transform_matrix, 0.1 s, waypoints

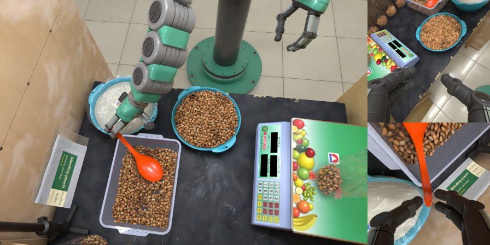R 863 -340 105, 34 -54 -77, 76 -33 56, 18, tips 0 -18 145, 12 17 147, -12 17 147. L 599 126 260, 50 -28 -82, -76 -60 -26, 39, tips 0 29 146, 12 -28 147, -12 -27 147. Camera 1116 -62 832, -38 -10 -92, -14 99 -4
right matrix: 0.557 0.759 0.336 0.863 0.776 -0.332 -0.537 -0.340 -0.296 0.560 -0.774 0.105; gripper: 0.018; thumb: 0.000 -0.018 0.145; index: 0.012 0.017 0.147; middle: -0.012 0.017 0.147
left matrix: 0.419 -0.758 0.500 0.599 -0.751 -0.599 -0.279 0.126 0.511 -0.259 -0.820 0.260; gripper: 0.039; thumb: 0.000 0.029 0.146; index: 0.012 -0.028 0.147; middle: -0.012 -0.027 0.147

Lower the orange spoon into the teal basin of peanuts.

right matrix: 0.557 0.758 0.339 0.868 0.777 -0.331 -0.536 -0.347 -0.295 0.562 -0.773 0.094; gripper: 0.019; thumb: 0.000 -0.019 0.146; middle: -0.012 0.018 0.146
left matrix: 0.419 -0.757 0.502 0.599 -0.751 -0.600 -0.278 0.125 0.511 -0.261 -0.819 0.259; gripper: 0.040; thumb: 0.000 0.028 0.146
